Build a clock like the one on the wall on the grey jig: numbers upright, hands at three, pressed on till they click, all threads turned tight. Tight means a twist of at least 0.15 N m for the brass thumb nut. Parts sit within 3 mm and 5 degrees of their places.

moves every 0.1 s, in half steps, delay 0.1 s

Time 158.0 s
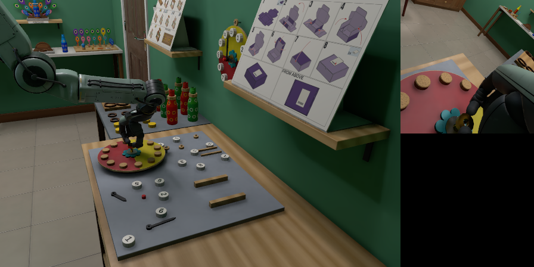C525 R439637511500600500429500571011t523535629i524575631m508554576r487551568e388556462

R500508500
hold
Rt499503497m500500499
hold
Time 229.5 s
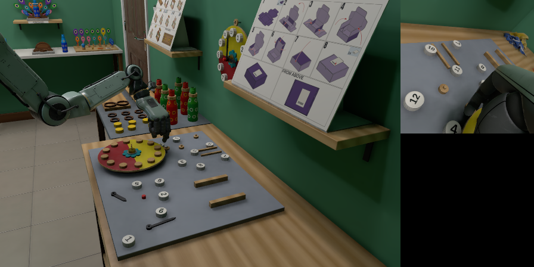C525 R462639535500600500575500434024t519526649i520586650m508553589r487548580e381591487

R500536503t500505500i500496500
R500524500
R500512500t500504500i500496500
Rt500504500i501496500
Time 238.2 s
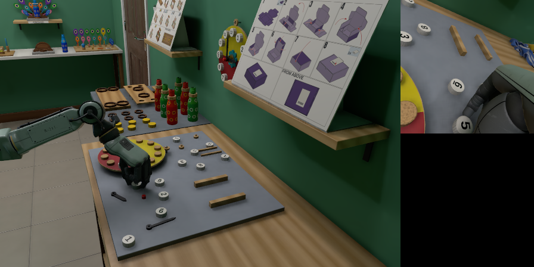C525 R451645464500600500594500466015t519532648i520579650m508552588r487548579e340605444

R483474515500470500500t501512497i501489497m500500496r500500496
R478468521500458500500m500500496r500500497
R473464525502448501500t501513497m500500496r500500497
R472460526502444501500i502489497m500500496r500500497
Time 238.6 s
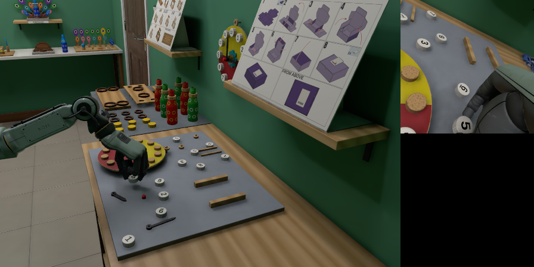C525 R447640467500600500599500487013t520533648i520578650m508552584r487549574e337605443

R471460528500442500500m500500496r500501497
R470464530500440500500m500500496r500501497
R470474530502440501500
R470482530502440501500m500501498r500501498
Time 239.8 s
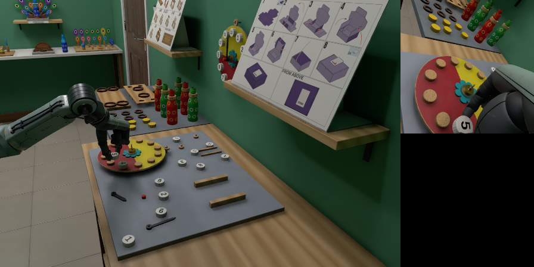C525 R428631486501600500534500594014t520533648i521578650m508554576r486552568e342606445

R482518517500464503500
R489514511500478503500
R494508505502490501500
hold
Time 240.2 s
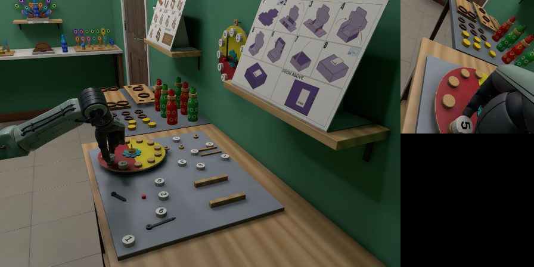C525 R423634490500600500507500600014t520533648i521578650m508554576r486552568e347606446

R500500500
hold
R500502500
R500510500
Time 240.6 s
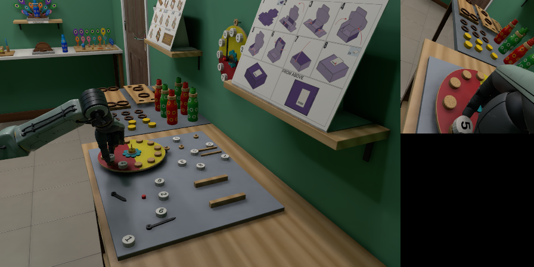C525 R423635491500600500506500600014t520533648i521578650m508554576r486552568e346606446

R500516500499502502500t502512497
R500518500
R500518500
R500512500
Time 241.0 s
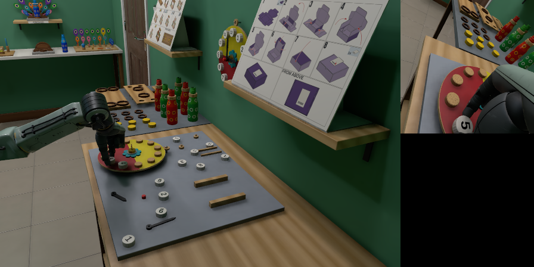C525 R423639490499600500507500600014t520533648i521578650m508554576r486552568e346606446

hold
hold
Rt501506499i501494499
Rt500499500i500499500
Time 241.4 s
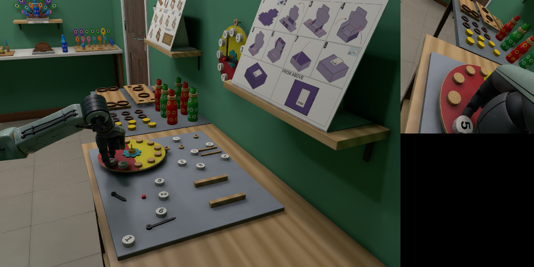C525 R423639490499600500507500600015t521533648i521578650m508554576r486552568e345606446

Ri500501500
Rt500499500
Ri500501500
Rt500499500i500501500
Rt500498500i499502500
hold
Ri500502500m500500501r500499501
Ri500502500m500499506r500498505
Rt500499500m500500507r501497508
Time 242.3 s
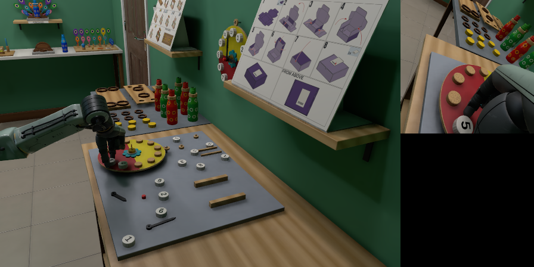C525 R423639490499600500507500600020t520529648i520582650m508554577r486552568e345606446

Rt499499500m500500507r501497508
R500494500m500500504r500499506
R500486500m499500503r500500504
R500474500i500501500m499500503
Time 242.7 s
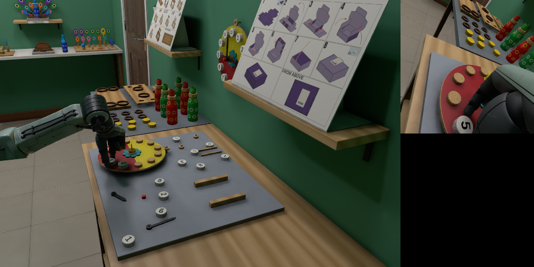C525 R423639490499600500507500600021t520528648i520584650m508554584r487548577e345606446

R500464500r500500502
R513462490500502500500t500497500i499503500m500500502
R538468471500506500500m500500502
R561478454500508500500
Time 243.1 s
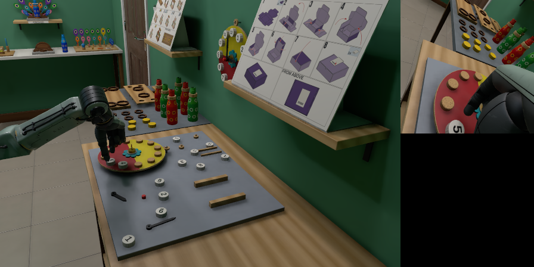C525 R424632490500600500508500600022t519528648i520585650m508554587r486549580e348606446

R575486442500510500500m500499502
R582492437500512500500
R583498435499512502500
R583504435497512500500
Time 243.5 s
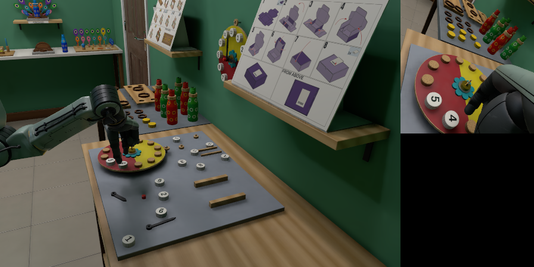C525 R440628478500600501515499599025t519526648i520587650m508553589r486549580e361605446

R582508437498512499500
R582510437498512499500
R582512437498512499500
R578516439498512499500
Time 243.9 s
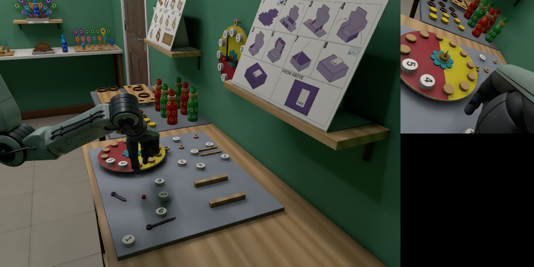C525 R460630462499600501525500597025t519526648i520587650m508552589r486549580e379600441

R571518444498510499500
R556520457498508496500
R536520473498506496500
R518514486
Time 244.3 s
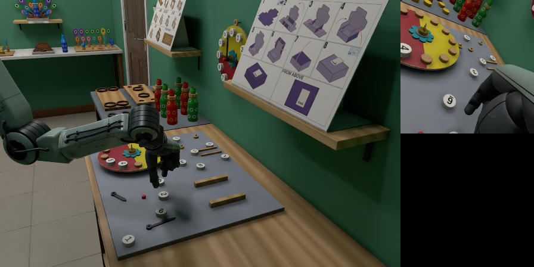C525 R473633451499600501531500595025t519526648i520587650m508552589r486549580e387597438

R506506495
hold
hold
hold
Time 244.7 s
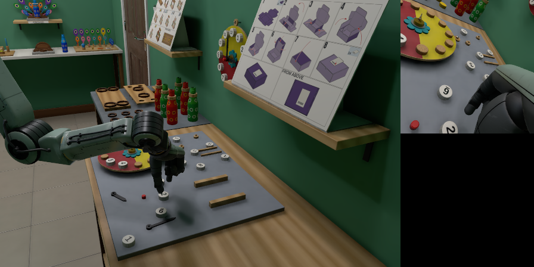C525 R475635449500600500532500595025t519526648i520587650m508552589r486549580e389597437

R496508502
R492520504
R492532504
R496540502t500501500i500498500
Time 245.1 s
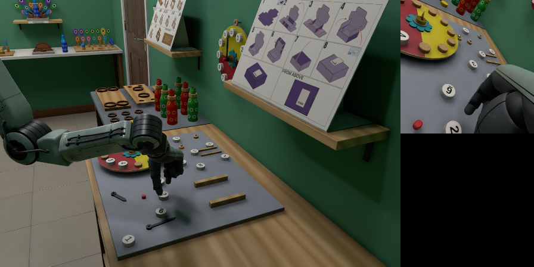C525 R474639450500600500532500595025t519526648i520587650m508552589r486549580e387597437

R497536500t500504500i500495500
R498524499
R500512500500500500500t500504500i500495500
Rt500503500i501495500
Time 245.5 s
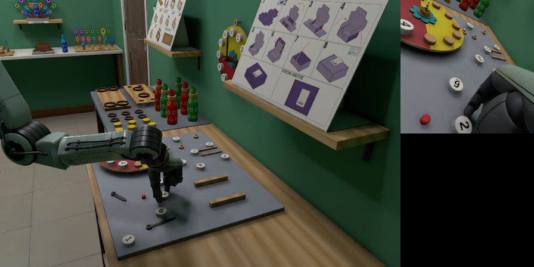C525 R474645450500600500532500595020t519529648i520583650m508552589r486549580e386598437

Rt500503500i501495500
Rt500503500i501495500
Rt500500501i500498500
Rt500503499i500496499m500500499r500500499
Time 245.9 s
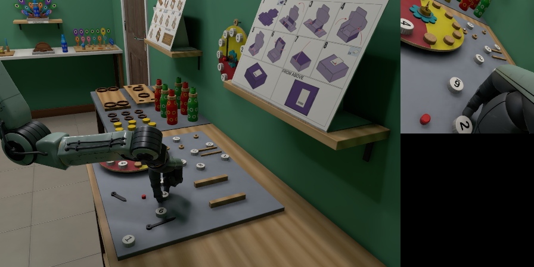C525 R474645450500600500532500595016t520531649i521579650m508552589r486549580e386598437

R500498500t501509498i501491498m500500496r500500496
R500492500t501513497i501488497
R500480500m500500496r500500496
R500468500t501513497i502487497m500500496r500500497
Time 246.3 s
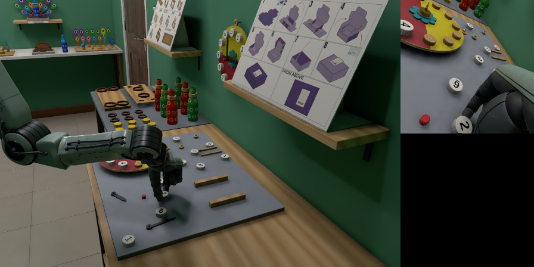C525 R474644450500600500532500595014t520532648i521577650m508553586r486549576e386598437

R499458504t501513497m500500496r500500497
R490458525m500500496r500500497
R481464551m500500496r500501497
R474472573
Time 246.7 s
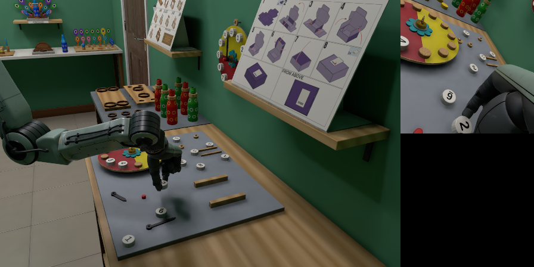C525 R473635453500600500532500595014t519532649i521577650m508553581r486549573e386598438

R472476585m500500497r500501497
R470482591m500501497r500501497
R470484591
R467490591
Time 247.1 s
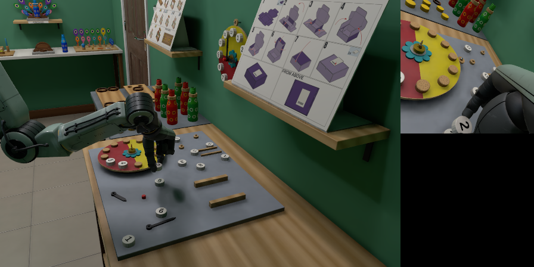C525 R466630475500600499532501595014t519532649i521577650m508554577r486550569e380600446

R469496590m500501499r500501499
R472510579
R477520566
R486524545
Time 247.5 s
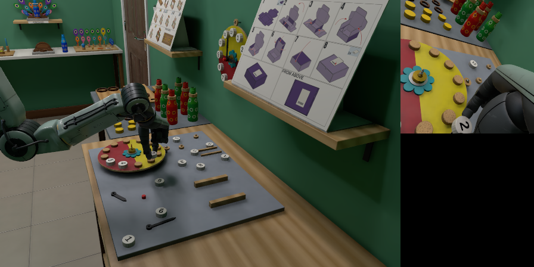C525 R460631491500600499532501595015t519532649i521577650m508554576r486551568e376602449

R492522527
R497512510
R499504502
hold
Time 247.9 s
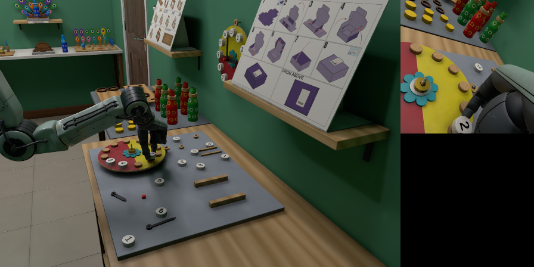C525 R459635496500600500532500595015t519532649i521577650m508555576r486551568e373602451

hold
R500508500500504500500
R500516500500508500500
R500520500500506500500
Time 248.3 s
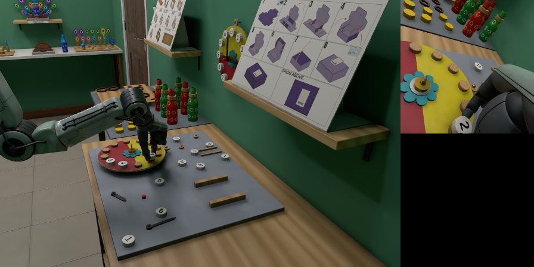C525 R459636496500600500534500594015t519532649i521577650m508555576r486551568e372602451

R500520500
hold
R500502500
hold
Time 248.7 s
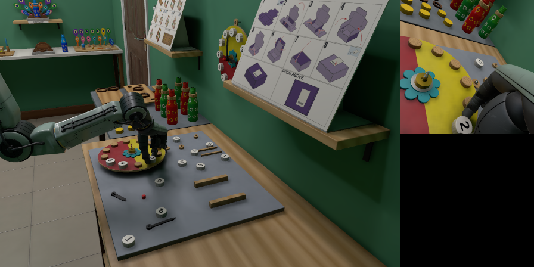C525 R459639496500600500536500593015t519532649i521577650m508555576r486551568e371603450

hold
Rt501507499i501494499
Rt501500500i500499500
Rt500499500i500501500
hold
Rt500499500i500501500
Rt500499500
Rt500495500i499505500m500500501r500500501
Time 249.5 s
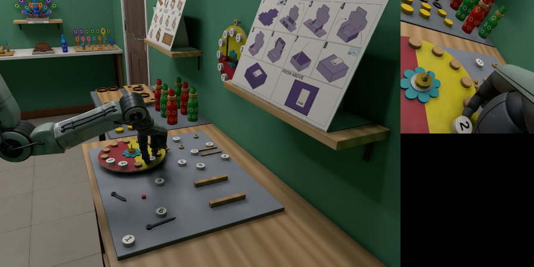C525 R459639496500600500536500593018t520530649i521579651m508555576r486551568e371603450

Ri499506499m500499506r500498505
Rt500497500i499505499m500500507r500499506
Rt500501500m500500507r500499506
Rt500502500m500500504r500499506
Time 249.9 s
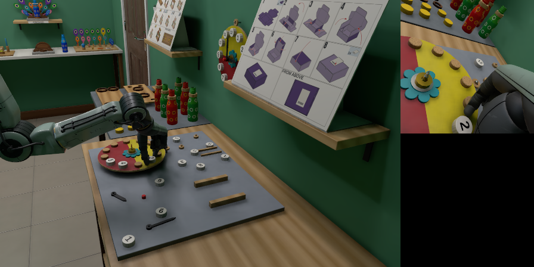C525 R459639496500600500536500593024t519526649i520584650m508554582r486550573e371603450

Ri499500500m500500503r500499506
R500494500m500500503r500499504
R500486500
R502476501i500499500m500500502r500500501
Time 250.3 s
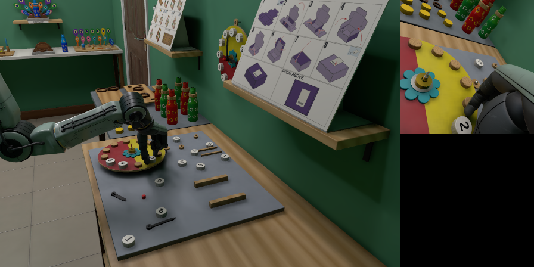C525 R459638496500600500536500593023t520528649i520585650m508554586r486549579e371603450

R502464501m500500502
R505462514t500498500i500502500
R513468538m500500502
R522478563500498500500m500499502
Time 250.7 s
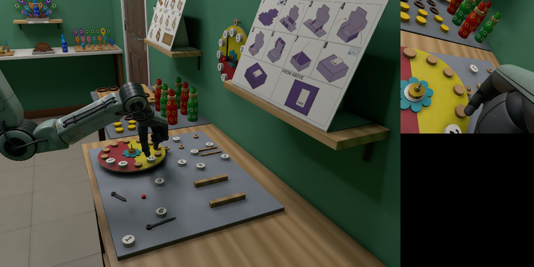C525 R460631498500600500536500593024t520527649i520585650m508554588r486549580e373602451

R530486579500496500500
R532494586
R531498587501498498500
R531502587501496498500
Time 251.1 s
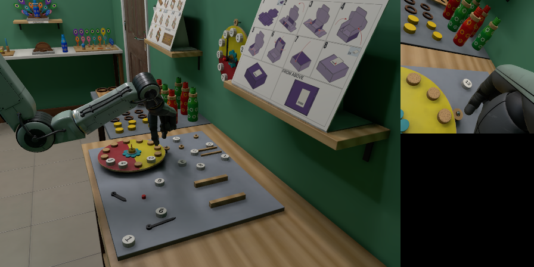C525 R467629518500600499534501594025t519526649i520587650m508553590r486549580e385598460

R533504589
R533508589501496498500
R531514587
R529518580501498498500
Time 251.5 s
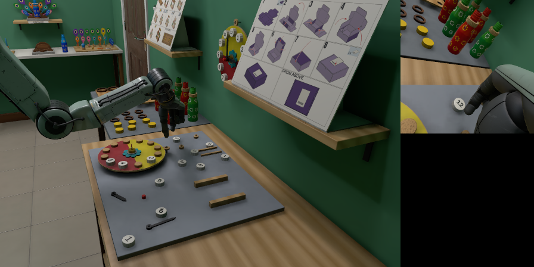C525 R474630537500600499531501595025t519526649i520587650m508553590r486549580e395591470

R526518571503498500500
R520518553
R513518533501498498500
R508514516
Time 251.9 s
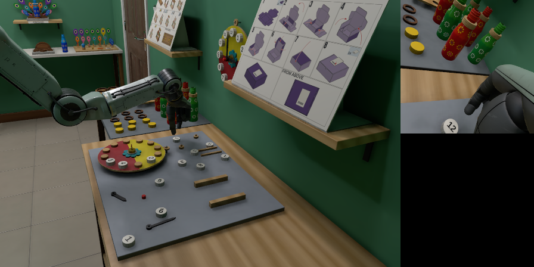C525 R478635549499600499529501596025t519526649i520587650m508553590r486549580e401585477

R504506505
hold
hold
R500500500
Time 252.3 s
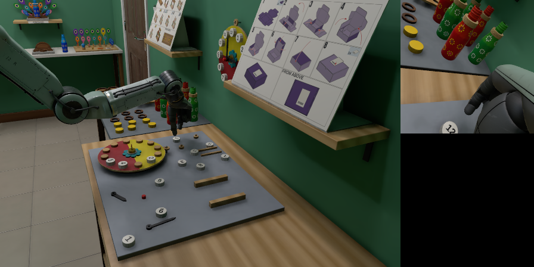C525 R479635550500600500529501596025t519526649i520587650m508553590r486549580e401585477

R499506502
R493514502501500498500
R492526501
R494538501
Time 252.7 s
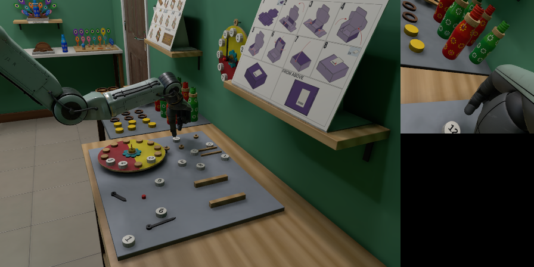C525 R478637550500600500529500596025t519526649i520587650m508553590r486549580e400585477

R496538502t500504500i500497500
R499530502500502500500t500506500i500496500
R500518500i500496500
R500508500t500505500i500495500
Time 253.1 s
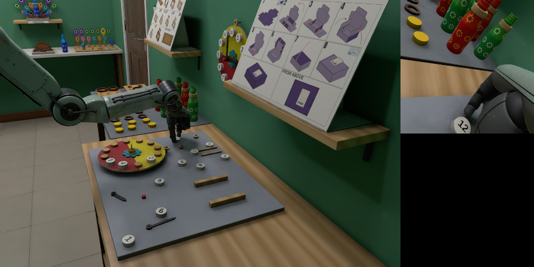C525 R477645551500600500530500595018t520531649i520584650m508553589r486549580e399586477

Rt500504500i501495500
R500500500t500504500i501495500
Rt500501500i500498500
Rt500506498i500494498m500500498r500500498
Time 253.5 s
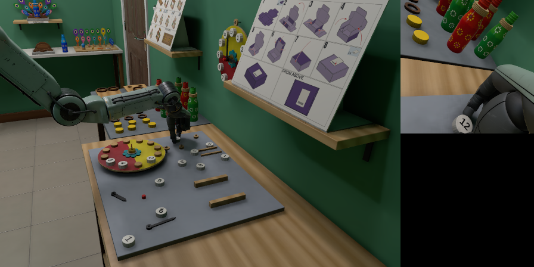C525 R478645551500600500530500595015t520533649i520581650m508553589r486549580e399586477

Rt501511497i501490497m500499496r500500496
R498496496t501513497i502488497
R495486491500504500500m500500496r500500496
R489476479500512500500t501512497m500500496r500500497
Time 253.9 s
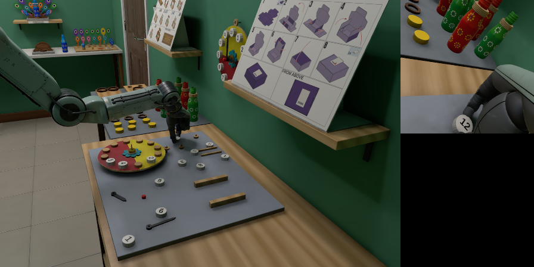C525 R477645550500600500530500595013t520534648i520580650m508552586r486549576e399586476

R481466465500520500500m500500496r500500497
R474460452500528500500m500500496r500501497
R469454443500532500500
R466458436499536502500m500500496r500501497
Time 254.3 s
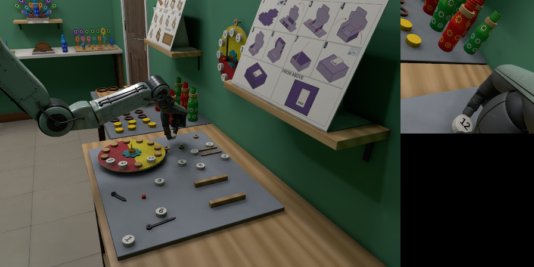C525 R472635540501600501549499587013t520534648i521580650m508552581r486550572e387595469

R464468429499540502500
R465484427499540502500m500501497r500501497
R467504434499538502500
R474518449499530502500
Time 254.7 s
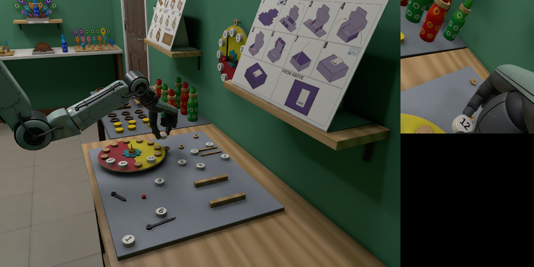C525 R465631527501600501570499571013t520534648i521580650m508553577r486551569e377600463

R482522468499518502500m500501499r500501499
R492516484498510499500
R498508493
hold
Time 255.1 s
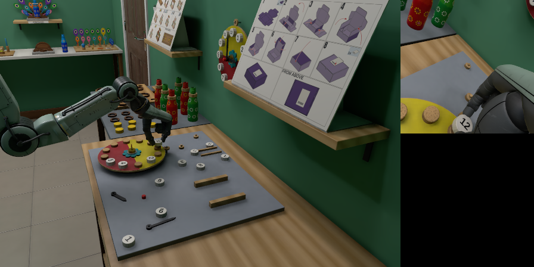C525 R461635520501600500579499562013t520534648i521580650m508554576r486552568e368603458

R500500500499500502500
hold
hold
R500508500
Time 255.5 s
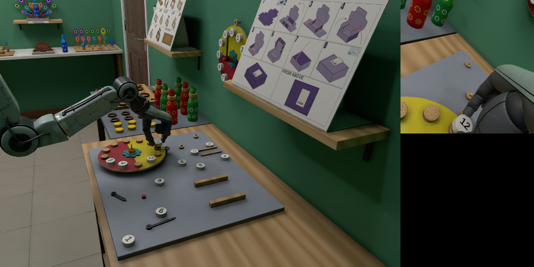C525 R461635520500600500579500562013t520534648i521580650m508554576r486552568e369603458

R498516499
R498520499
R500518500
R500512500
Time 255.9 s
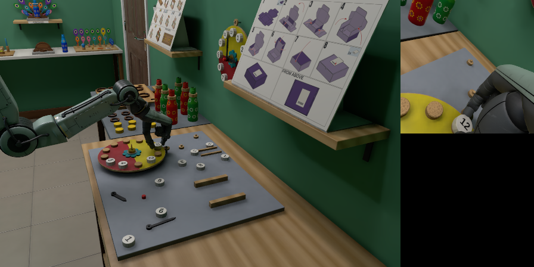C525 R461638520500600500579500562014t520534648i521580650m508554576r486552568e368603457

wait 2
Rt501506499i501494499
Rt500499500i500499500
Ri500501500
Rt500499500
Ri500501500
Rt500499500i500501500
Rt500497500i500503500
hold
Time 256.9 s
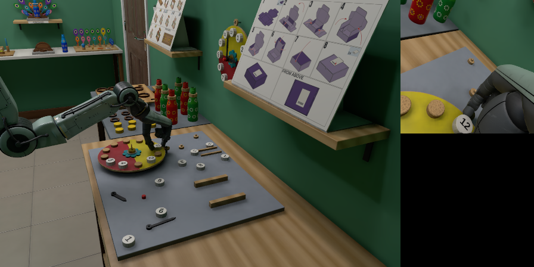C525 R461639520500600500579500562017t520532649i520582650m508554576r486552568e367603457

Rt500497500m500500501r500499501
Ri499500500m500499506r500498506
Rm500500507
Rm500500507r500499506
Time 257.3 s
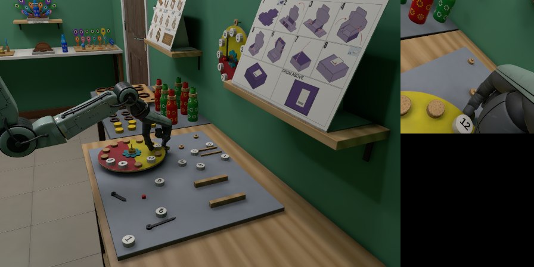C525 R461639520500600500579500562021t520529649i520584650m508553579r486550571e367603457

R500494500m499499507r500499506
R500486500r500499506
R500476500m500499504
R500464500m500500503
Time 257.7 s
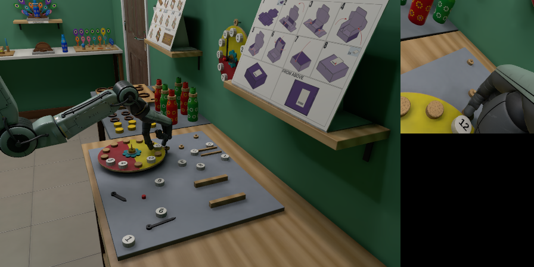C525 R461637520500600500579500562020t520529649i520584650m508552587r486549579e368603458

R514458501500504500500t500497500i500503500
R539464502500510500500
R564476502502516501500i500502500
R583488504500522500500
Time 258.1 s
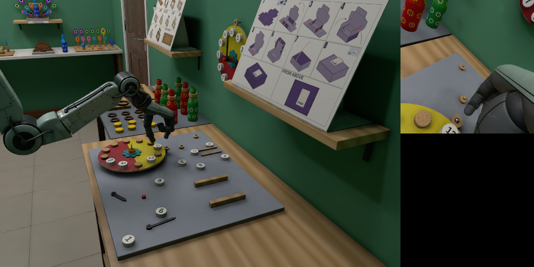C525 R465630520500600500581499559023t519527649i520586650m508552590r486549579e372602460

R592500503500526500500
R592510503500526500500
R584518502498524499500
R574522502500520497500
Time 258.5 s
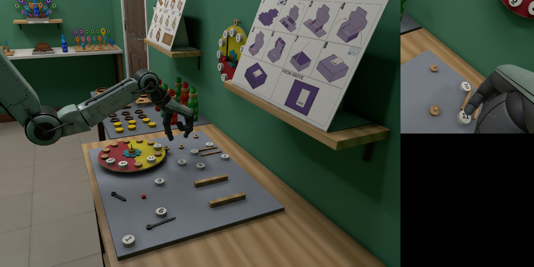C525 R487630521499600500591501542025t519526649i520587650m508552590r486549580e389594467

R556522500500516497500
R533522500500510497500
R516516499501506498500
R506508499
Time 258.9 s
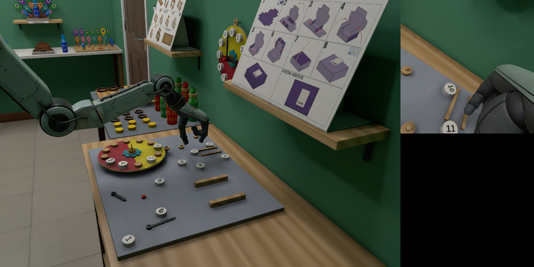C525 R497634521499600500595501533025t519526649i520587650m508552590r486549580e394591469

hold
hold
R496510505
R495522509
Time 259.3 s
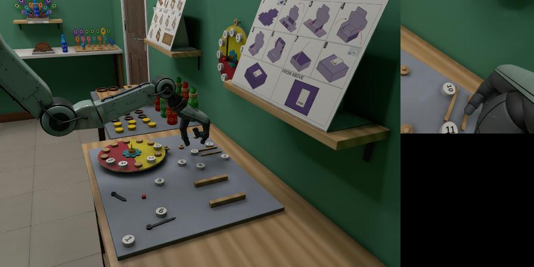C525 R498635521500600500595500531025t519526649i520587650m508552590r486549580e394591469

R497534508498500499500
R496540505t500502500i500498500
R499536502t500505500i500495500
R500524500t500505500i500495500
